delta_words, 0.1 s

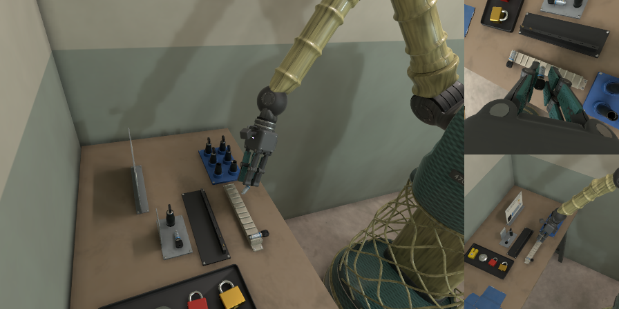R 99 562 615, -20 85 -48, -43 36 83, 19. Base. Camera 676, 5 61 79, 100 -9 0

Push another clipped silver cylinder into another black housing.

R left 13 up 6 away 28 tipaway 4 ccw 1 tipright 10 close 19 B500500500
